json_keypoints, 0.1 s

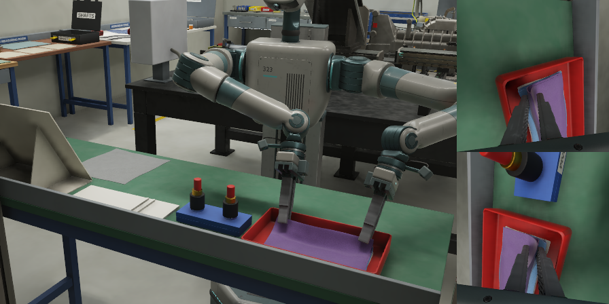R 685 143 41, 56 4 -83, -83 12 -55, 16. L 713 348 41, 52 -20 -83, 83 -11 54, 16. Base. Camera 1837 370 645, -89 -30 -34, -32 95 1
{"right": {"points": [618.5, 137.5, 141.1, 699.9, 140.6, 51.2, 670.5, 144.8, 31.8]}, "left": {"points": [650.8, 372.2, 141.1, 728.1, 346.3, 51.2, 697.9, 350.4, 31.3]}, "base": [0.0, 0.0, 0.000]}

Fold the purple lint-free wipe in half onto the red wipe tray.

{"right": {"points": [611.5, 137.9, 148.9, 692.9, 141.1, 59.0, 663.5, 145.3, 39.6]}, "left": {"points": [644.3, 373.6, 148.6, 721.6, 347.6, 58.7, 691.3, 351.7, 38.9]}}
